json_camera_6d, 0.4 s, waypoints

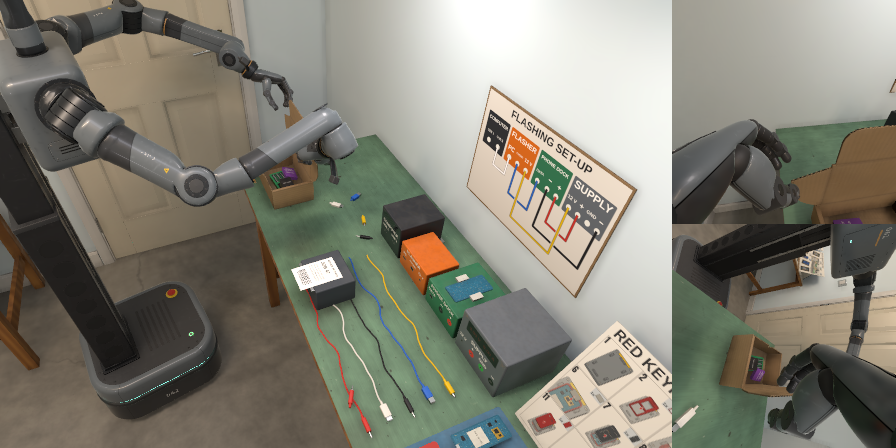R -54 -184 1347, 20 10 97, -95 -20 22, 33, tips 17 22 124, 26 71 125, 6 72 124, -15 71 121. L -185 -408 1579, 31 93 21, -85 37 -38, 30, tips 17 -23 124, 26 -70 125, 6 -70 124, -15 -70 121. Base. Camera 990, 0 -73 -68
{"right": {"position": [-0.054, -0.184, 1.347], "rotation": [-0.219, 0.974, -0.059, -0.954, -0.201, 0.221], "gripper": 0.033, "thumb": [0.017, 0.022, 0.124], "index": [0.026, 0.071, 0.125], "middle": [0.006, 0.072, 0.124], "ring": [-0.015, 0.071, 0.121]}, "left": {"position": [-0.185, -0.408, 1.579], "rotation": [0.432, 0.058, -0.900, -0.845, 0.374, -0.382], "gripper": 0.030, "thumb": [0.017, -0.023, 0.124], "index": [0.026, -0.070, 0.125], "middle": [0.006, -0.070, 0.124], "ring": [-0.015, -0.070, 0.121]}, "base": [0.000, 0.000, 0.000]}

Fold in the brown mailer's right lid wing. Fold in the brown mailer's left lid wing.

{"right": {"position": [-0.058, -0.178, 1.378], "rotation": [-0.229, 0.972, -0.058, -0.950, -0.210, 0.231], "gripper": 0.025, "thumb": [0.017, 0.028, 0.124], "index": [0.026, 0.066, 0.125], "middle": [0.006, 0.068, 0.124], "ring": [-0.015, 0.066, 0.121]}, "left": {"position": [-0.171, -0.382, 1.583], "rotation": [0.426, 0.061, -0.903, -0.850, 0.369, -0.376], "gripper": 0.023, "thumb": [0.017, -0.028, 0.124], "index": [0.026, -0.065, 0.125], "middle": [0.006, -0.066, 0.124], "ring": [-0.015, -0.065, 0.121]}, "base": [0.000, 0.000, 0.000]}
